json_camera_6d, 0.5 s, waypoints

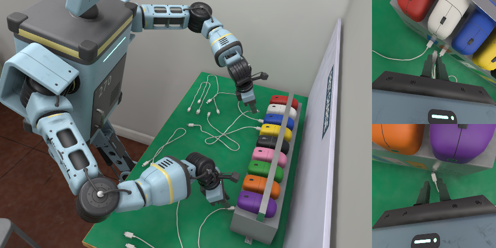R 137 262 1009, 46 66 59, 0 67 -74, 21. L 289 -63 1264, 41 67 61, -2 68 -73, 11. Base. Camera 917, 3 -74 -67
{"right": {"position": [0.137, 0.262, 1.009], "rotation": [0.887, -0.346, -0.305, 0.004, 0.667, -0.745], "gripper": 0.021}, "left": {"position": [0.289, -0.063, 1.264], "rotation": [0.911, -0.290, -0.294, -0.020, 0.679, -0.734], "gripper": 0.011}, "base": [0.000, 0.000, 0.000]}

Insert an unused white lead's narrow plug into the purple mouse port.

{"right": {"position": [0.141, 0.272, 1.017], "rotation": [0.885, -0.353, -0.305, 0.009, 0.667, -0.745], "gripper": 0.021}, "left": {"position": [0.325, -0.126, 1.310], "rotation": [0.852, -0.093, -0.515, -0.349, 0.631, -0.692], "gripper": 0.000}, "base": [0.000, 0.000, 0.000]}
